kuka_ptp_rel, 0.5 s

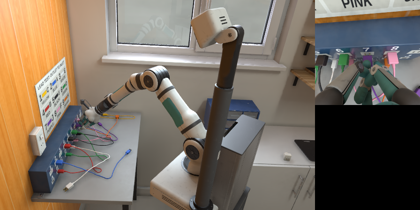R joints 5 44 88 -103 -33 -138, 805 77 102, 58 49 -65, -10 -75 -66, 23, tips 0 24 108, -23 9 80, 15 20 147, 4 -9 128, -24 -8 146. Torso joints 672. Base. Camera -285 824 944, 51 -71 -48, -80 -60 5

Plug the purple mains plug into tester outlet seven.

PTP_REL {A1 -0.48, A2 -1.98, A3 2.61, A4 -5.35, A5 3.81, A6 1.01}
GRIP(28.4)
SET_ring({ring_x -1.0, ring_y 1.0, ring_z 1.0})
